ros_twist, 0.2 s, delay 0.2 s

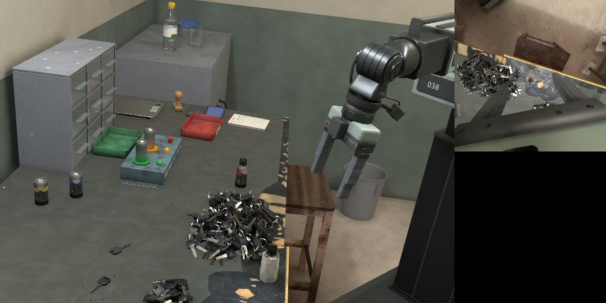R 705 69 1034, 14 -12 -98, 24 97 -9, 87. Camera 1513 680 1520, -59 -69 -41, -78 61 9

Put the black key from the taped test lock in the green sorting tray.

twist: {linear: {x: 0.063, y: -0.007, z: 0.033}, angular: {x: -0.15, y: -0.42, z: -0.52}}
gripper: {position: 0.074}
